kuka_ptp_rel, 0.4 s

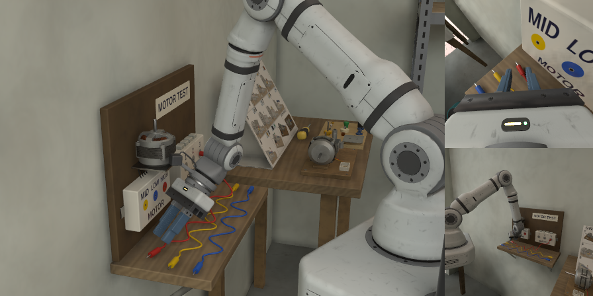R joints -2 48 116 -94 -44 23, 546 169 46, 13 69 -71, 98 -19 -1, 30. Torso joints 544. Base. Camera -320 820 619, 68 -65 -33, -69 -72 -1

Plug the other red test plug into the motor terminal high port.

PTP_REL {A1 -0.10, A2 0.59, A3 -0.30, A4 0.39, A5 0.04, A6 -0.41}
